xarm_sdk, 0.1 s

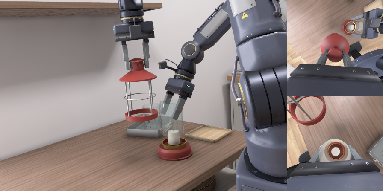R 483 -20 150, 21 43 -88, 90 -44 0, 77. L 478 123 336, 0 -1 -100, -62 -78 0, 47. Base. Camera -114 749 413, 66 -72 -19, -74 -66 -9
right.set_servo_cartesian([483.5, -20.3, 150.3, 180.0, -28.7, 63.8])
right.set_gripper_position(597)
left.set_servo_cartesian([477.6, 122.6, 336.2, 179.7, -0.4, -38.5])
left.set_gripper_position(362)
base.move(0.0, 0.0, 0.0)

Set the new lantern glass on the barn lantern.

right.set_servo_cartesian([482.9, -20.7, 129.5, 179.9, -28.7, 63.9])
right.set_gripper_position(520)
left.set_servo_cartesian([477.4, 122.7, 336.8, 179.7, -0.4, -38.5])
left.set_gripper_position(284)
